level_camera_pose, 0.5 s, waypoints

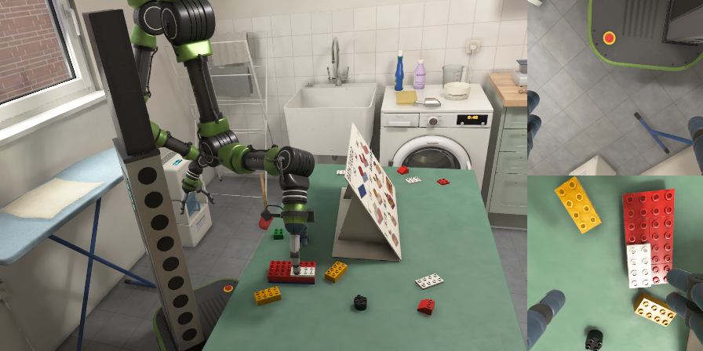R 20 632 806, 0 100 -1, 16 1 99, 90, tips 0 -54 146, 12 53 147, -12 53 147. L -409 907 1579, 3 100 1, -89 3 -46, 126, tips 0 75 145, 12 -74 147, -12 -74 147. Base. Camera 1627, -5 44 89, 99 11 0
R505658452500600499516501599090t500500500i500500500m500500500 L398727645503600501411503454126t500500500i500500500m500500500 B500500500

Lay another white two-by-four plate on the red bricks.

R504659449500600500516500599090 L397726643504600502411504454126 B442429499
